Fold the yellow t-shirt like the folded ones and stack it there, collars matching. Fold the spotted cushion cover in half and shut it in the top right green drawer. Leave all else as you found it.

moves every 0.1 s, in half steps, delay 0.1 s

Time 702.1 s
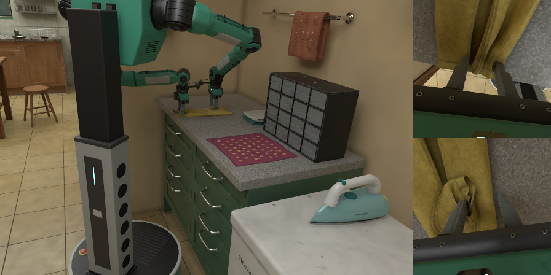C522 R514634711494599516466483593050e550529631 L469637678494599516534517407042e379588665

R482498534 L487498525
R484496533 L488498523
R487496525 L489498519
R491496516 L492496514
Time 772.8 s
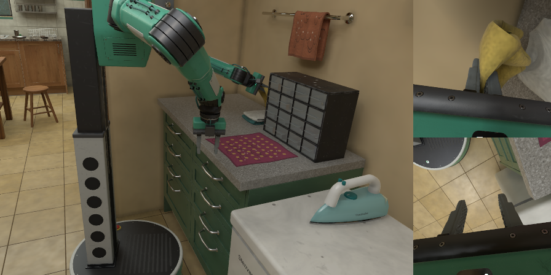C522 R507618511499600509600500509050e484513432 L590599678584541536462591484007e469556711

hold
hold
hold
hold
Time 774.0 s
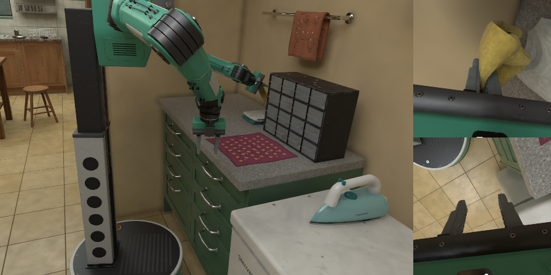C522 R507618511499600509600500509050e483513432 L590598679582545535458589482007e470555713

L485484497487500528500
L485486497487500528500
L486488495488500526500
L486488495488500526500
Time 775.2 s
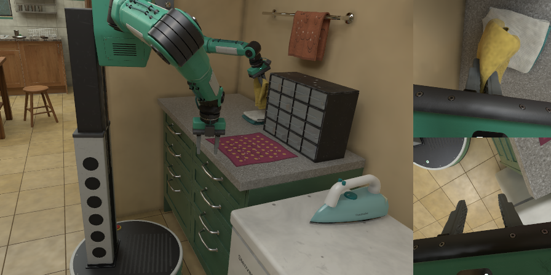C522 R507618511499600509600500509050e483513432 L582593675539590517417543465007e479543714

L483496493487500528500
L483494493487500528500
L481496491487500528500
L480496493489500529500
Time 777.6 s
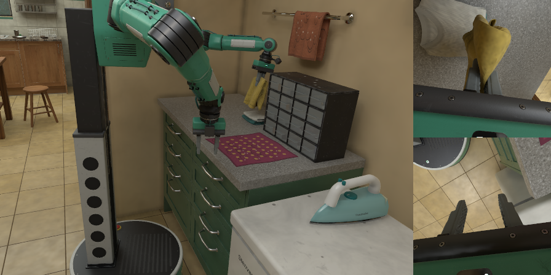C522 R507618511499600509600500509050e483513432 L572592671481598492410479461007e492538703

hold
hold
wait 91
L504498505501500498500
L511498508502500497500
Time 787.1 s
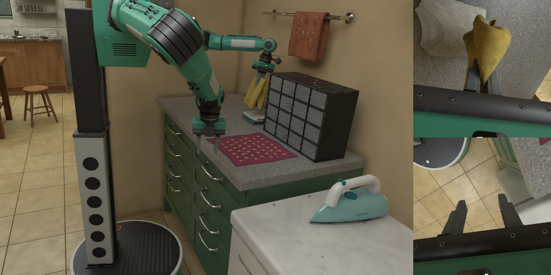C522 R507618511499600509600500509050e483513432 L572592671481598492410479461007e492538703

L522500511503500492500
L529502514504500491500
L534502515505500489500
L533502516505500486500
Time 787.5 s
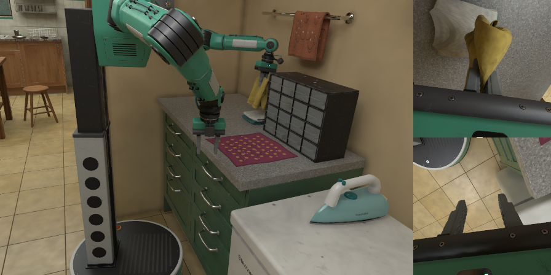C522 R507618511499600509600500509050e483513432 L578593674486599495409485461007e494537701

L533504516505500486500
L533506516505500486500
L531506515506500485500
L531508515506500485500
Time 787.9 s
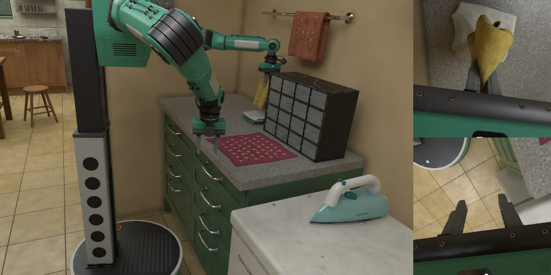C522 R507618511499600509600500509050e483513432 L586594677497600498408496461007e496537699

L533510516508500486500
L531514515506500485500
L529516514507500483500
L527516514507500483500
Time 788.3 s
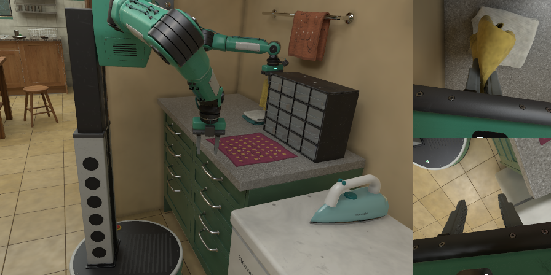C522 R507618511499600509600500509050e483513432 L593597680508600503408508461007e497537697

L522512511506500485500
L514508508505500489500
L505504504
hold
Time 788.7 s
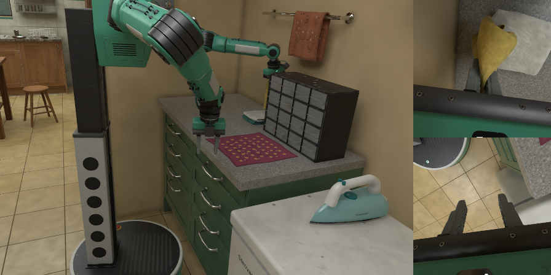C522 R507618511499600509600500509050e483513432 L598600682517598508410518462007e497538697

hold
hold
hold
hold
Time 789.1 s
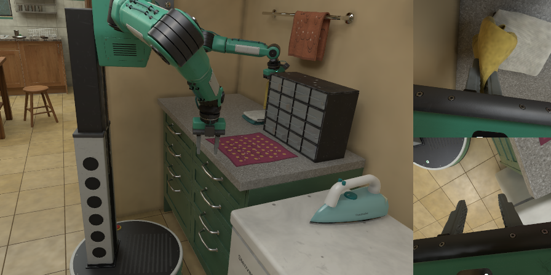C522 R507618511499600509600500509050e483513432 L598600682517598508410518462007e497539697

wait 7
L499504502500498497500
L500510503
L500516503500500497500
L502518501501500496500
L496518499502500494500
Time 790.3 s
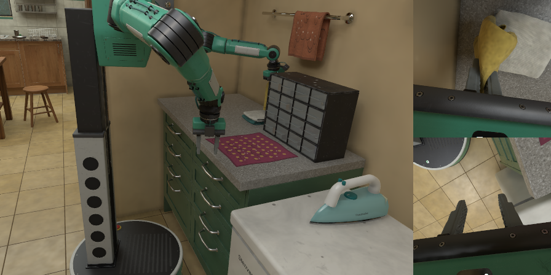C522 R507618511499600509600500509050e483513432 L598603682518598508410520461007e497540696

L488512496502500494500
L479506495502500494500
L474500491502500494500e483502520
L474500491504500495500
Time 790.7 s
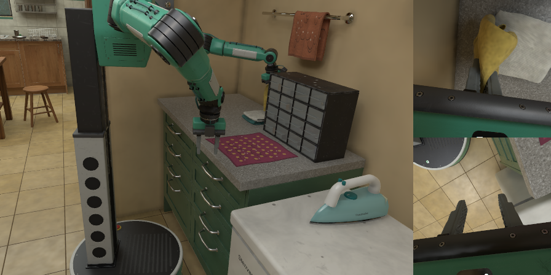C522 R507618511499600509600500509050e483513432 L597606681522597509411524461007e494542698

L474500491505500494500
L476502492503500492500
L477500491501500491500
L476502492504500491500
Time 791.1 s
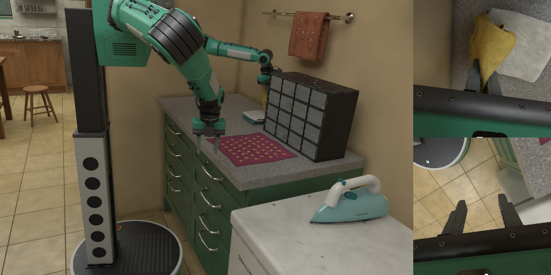C522 R507618511499600509600500509050e483513432 L592606679526596511412529462007e489543704

L474504491504500491500
L478502494505500489500
L479502492505500486500
L479504492505500486500
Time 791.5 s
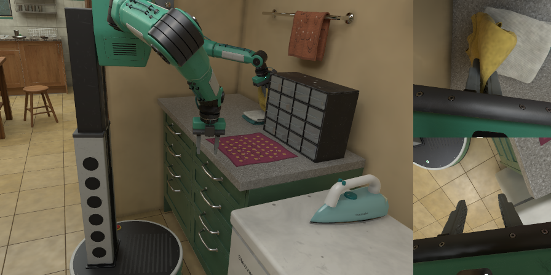C522 R507618511499600509600500509050e483513432 L587607678533593514414536463007e484545708

L479504492505500486500
L479506492506500485500
L478506494506500485500
L479506492506500485500
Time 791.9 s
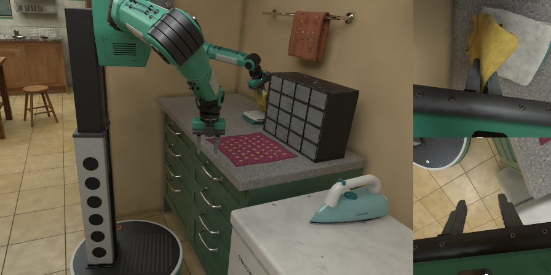C522 R507618511499600509600500509050e483513432 L583609676543588518419547465007e478547711

L480506493507500483500
L480510493509500484500
L480510493509500484500
L482510494507500483500
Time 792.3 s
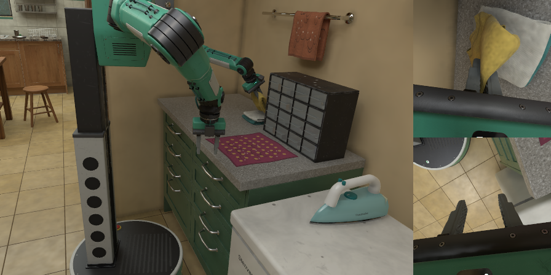C522 R507618511499600509600500509050e483513432 L579611674553582523425557467007e473550713

L484510495507500483500
L484514495506500485500
L485514494507500483500
L485514494507500483500
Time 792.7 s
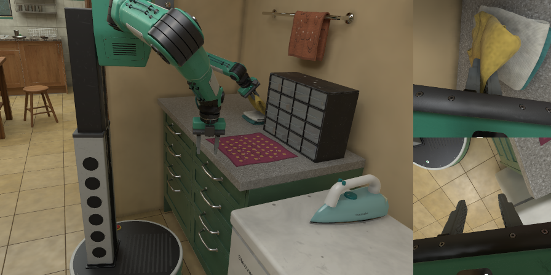C522 R507618511499600509600500509050e483513432 L575613672562574526432567471007e469554714

L485514494507500483500e490516497
L486514495509500481500
L488516496509500481500
L486518495507500483500
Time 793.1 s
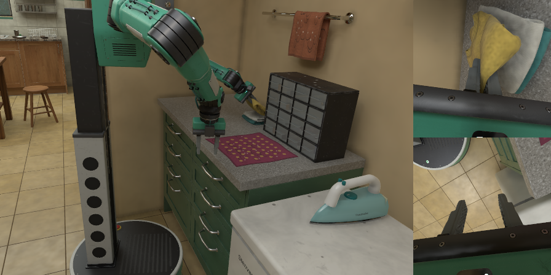C522 R507618511499600509600500509050e483513432 L573617671571564530442577475007e465557714

L487516498507500483500
L491512499506500485500
L494508501504500488500
L497504500
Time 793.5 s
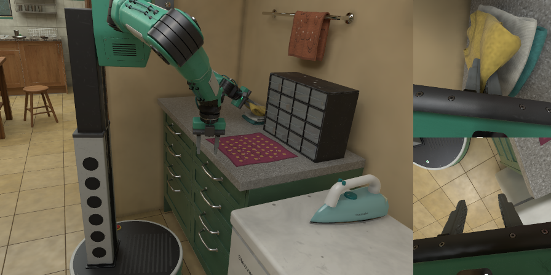C522 R507618511499600509600500509050e483513432 L570621670578553533451585479007e462562712

hold
hold
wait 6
L502498501501500498500
L505498504502500497500
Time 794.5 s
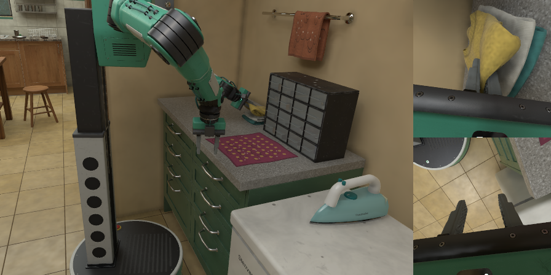C522 R507618511499600509600500509050e483513432 L570621670579551534453586479007e461563711

L509500504504500495500
L512502507505500494500
L512504507504500491500
L511504508504500491500
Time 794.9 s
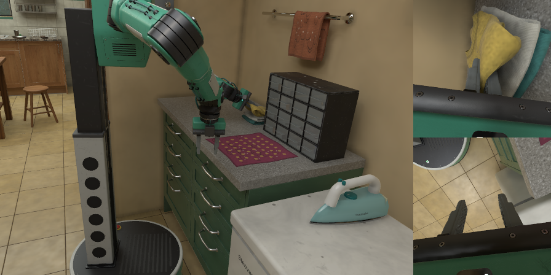C522 R507618511499600509600500509050e483513432 L573622671581548535456588482007e462564710

L508506506503500492500
L508508506503500492500
L505512504503500492500
L503512502502500494500
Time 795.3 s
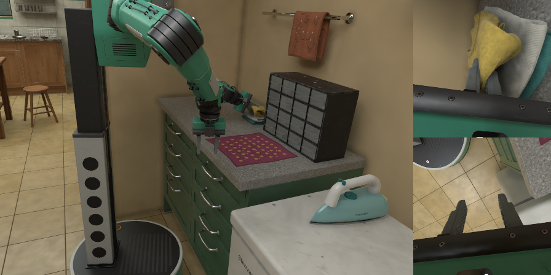C522 R507618511499600509600500509050e483513432 L575624672583542536461591484007e463566708

L500510503
L500508503501500498500
L499504502501500498500
hold
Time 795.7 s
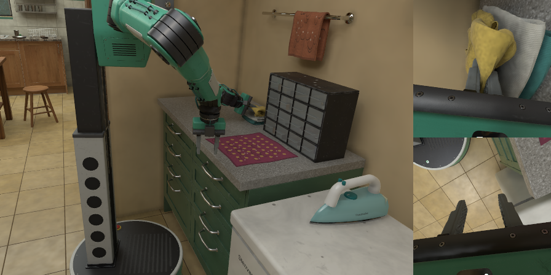C522 R507618511499600509600500509050e483513432 L576626673584540536463592485007e463567707

hold
hold
L502492501500500500513
L503484502497500500524
L505482504
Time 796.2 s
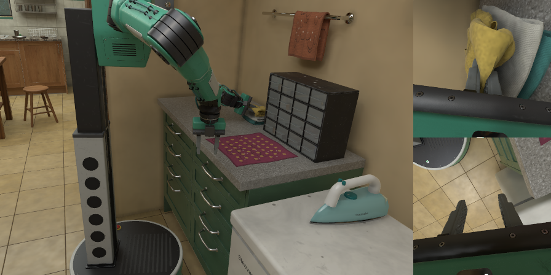C522 R507618511499600509600500509050e483513432 L576626673584539536464592485009e463567707

L503484502498500503509
L503484502
L502488504499500504503
L500490503
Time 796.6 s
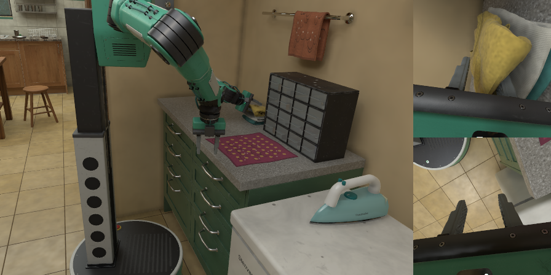C522 R507618511499600509600500509050e483513432 L577623673584541536462591483038e463566708

L499492502498500503500
L496494499498500503500
L493496500496500505500
L486498495498500506500
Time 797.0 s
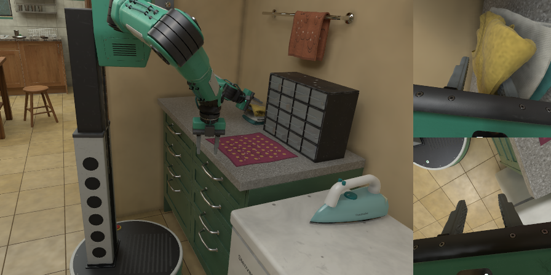C522 R507618511499600509600500509050e483513432 L578621673582544535459590482041e464564709

L483498493498500506500
L479498492498500506500e501492506
L476496492496500505500
L476496492496500505500
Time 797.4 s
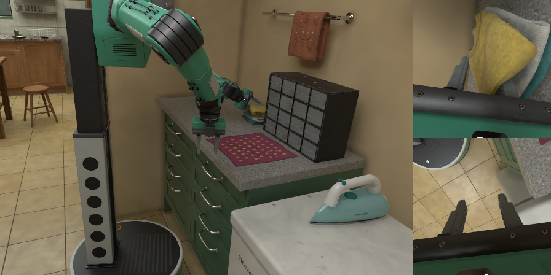C522 R507618511499600509600500509050e483513432 L575621672580549535455587481041e463563710

L476498492
L474496488499500504500
L469498488
L468496486499500502500
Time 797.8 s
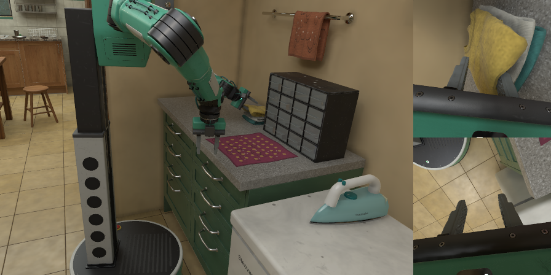C522 R507618511499600509600500509050e483513432 L570621670579552534452586480041e461563712

L467496488499500502500
L471496489498500503500
L474496491498500503503
L479488495498500506500
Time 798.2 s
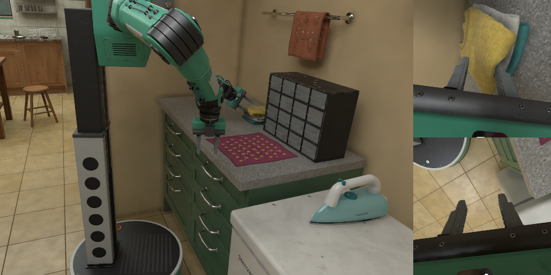C522 R507618511499600509600500509050e483513432 L563620667578554533451584479041e458563713

L482478497496500509508
L486468502492500514500
L488460506491500519507
L493454510493500520500e515462521
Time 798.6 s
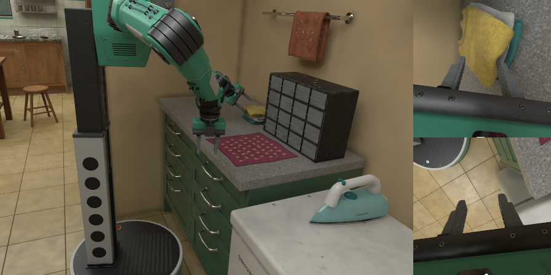C522 R507618511499600509600500509050e483513432 L559616666574560531445580476053e457560716

L496454512492500521507e516460519
L498458516490500520500e515464516
L501460518490500520506
L504462525491500523500
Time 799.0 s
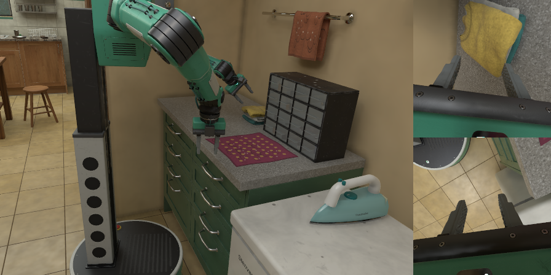C522 R507618511499600509600500509050e483513432 L559607669563573527433569471067e460552720

L504462528490500525507
L506462532488500526500
L508464530488500523500
L505476521492500514500
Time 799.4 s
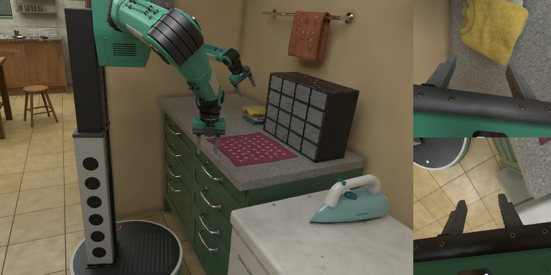C522 R507618511499600509600500509050e483513432 L560599675549585521422553467080e462544724

hold
hold
hold
hold
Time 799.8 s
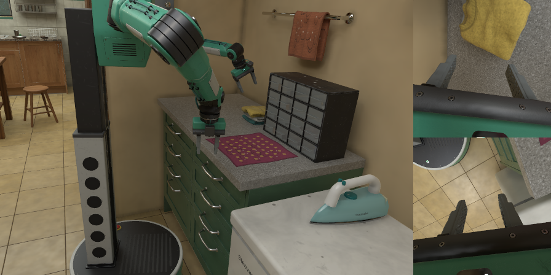C522 R507618511499600509600500509050e483513432 L561596677543588518419547465080e463542724

hold
L500500500
hold
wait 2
L492502487501494498500
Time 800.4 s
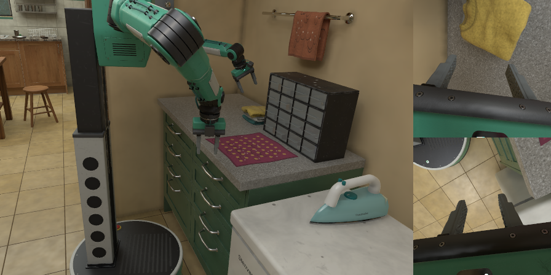C522 R507618511499600509600500509050e483513432 L561596677543588518419547465080e463542724

L486506472502488497497
L480510456504484495500
L478512445505482494500
L478514439505480494500
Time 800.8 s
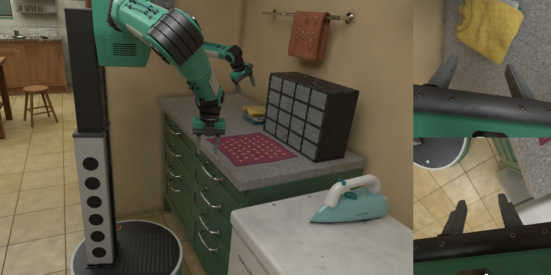C522 R507618511499600509600500509050e483513432 L559598670544587524424550459077e465545722

L479514437505478494500
L479516437505478494500
L479516440505480494497
L481518441506482492500
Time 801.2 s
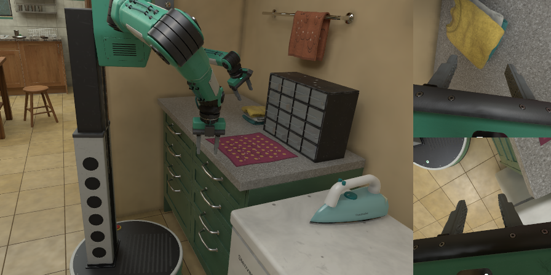C522 R507618511499600509600500509050e483513432 L554602657544583534434555449077e471554712

L482520440506482492500
L482520440508480493500e533532438
L484520441508480493497
L485520439508482493500
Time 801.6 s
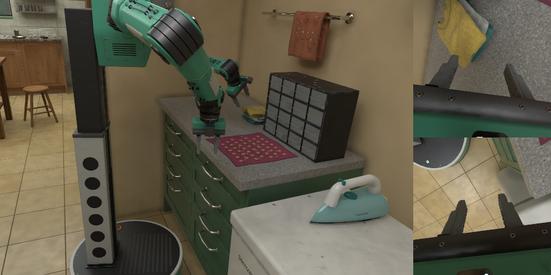C522 R507618511499600509600500509050e483513432 L551606643543579544445562443070e477562700

L485522442506482495500
L486518455506486495500
L491512469505490496500
L493504485
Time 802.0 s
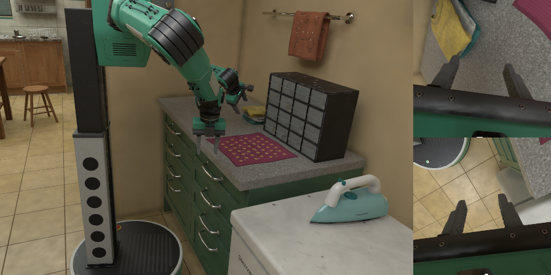C522 R507618511499600509600500509050e483513432 L548611632540574553455567441071e482568686

hold
hold
L499500502
L499498504497502500497
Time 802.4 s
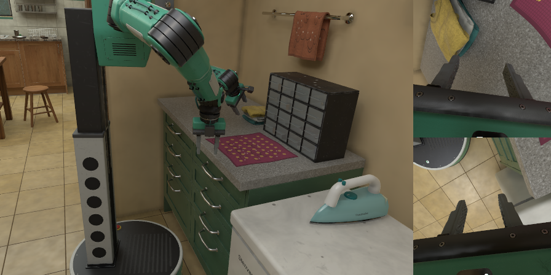C522 R507618511499600509600500509050e483513432 L548611631540574554456567440071e482569684

L506496526490510507497
L512494551479518515500
L517492562477522518500
L517494562479520519500
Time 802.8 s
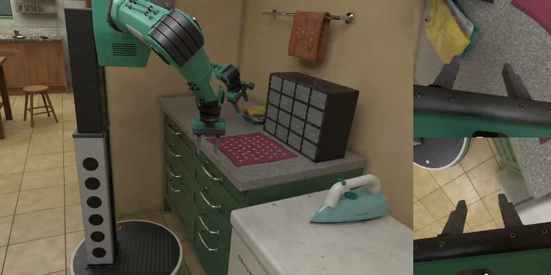C522 R507618511499600509600500509050e483513432 L550610637538582543445557439068e480567691

L519494556479520519500
L520494551481520519497e487464548
L522496548483518520500
L525498548484518518500
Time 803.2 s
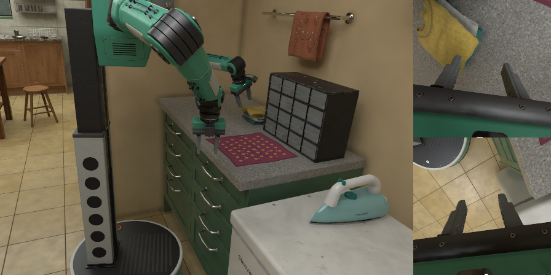C522 R507618511499600509600500509050e483513432 L555610649530592525429539441065e475560704

L527500547484518518500
L529504548486518519497
L532510548487518521500
L534512545487518521500
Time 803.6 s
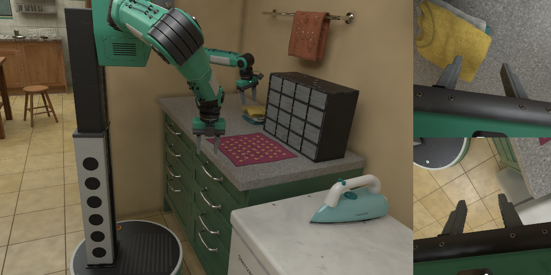C522 R507618511499600509600500509050e483513432 L561611659518598511417521448062e475555708

L535516540489518519500
L532518538491516516500
L523518529493512512500
L517516520496508509497
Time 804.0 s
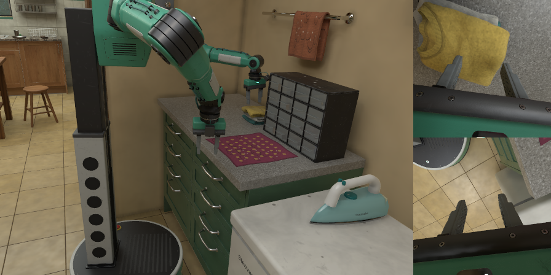C522 R507618511499600509600500509050e483513432 L569615668505600502409505458062e480552706

L511522513498504506497
L507528508
L505530506499500502500
L502530504
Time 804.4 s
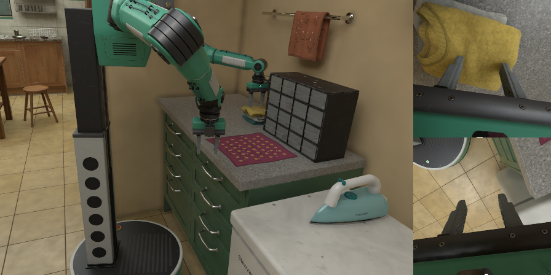C522 R507618511499600509600500509050e483513432 L572620670500600500408500461059e484552702

L500524503
L499516502
L497512500
L497514500
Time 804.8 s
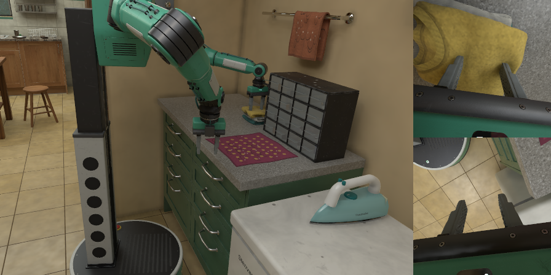C522 R507618511499600509600500509050e483513432 L573625671500600499408500461059e485554700

L499514502
L499514502
L499514502
L497514500
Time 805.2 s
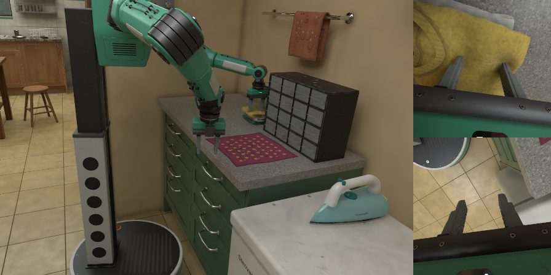C522 R507618511499600509600500509050e483513432 L573628671500600499408500461058e485555699

hold
L496510502
hold
hold
hold
